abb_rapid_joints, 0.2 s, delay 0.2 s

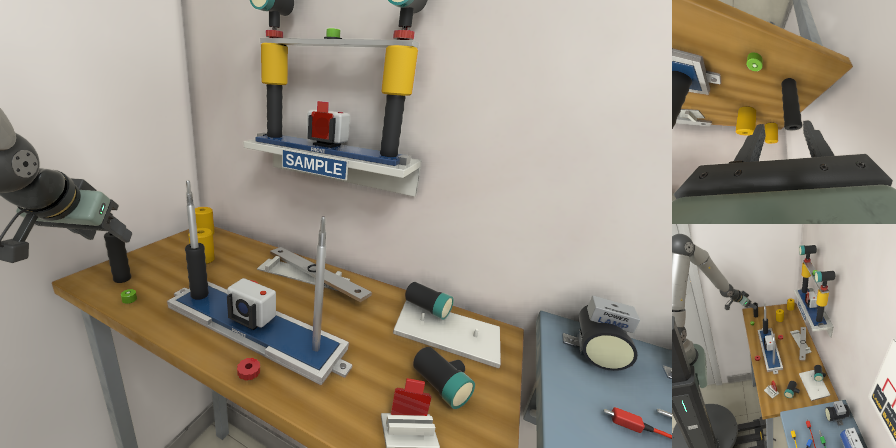R joints 27 27 -19 129 25 -17 -3, 386 -403 118, 30 -61 -73, 90 43 0, 54. Torso joints 517. Base. Camera -216 -95 394, 41 -83 -38, -88 -46 7
MoveAbsJ [26.7,27.2,-19.3,129.1,25.1,-16.6,-3.1], vmax, fine, tool0;
g_MoveTo 54.4;
Set_torso [517.0];
Set_base [0.0,0.0,0.0];

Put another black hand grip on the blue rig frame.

MoveAbsJ [24.6,28.7,-20.3,126.8,26.9,-15.4,-3.8], vmax, fine, tool0;
Set_base [0.1,0.1,0.0];
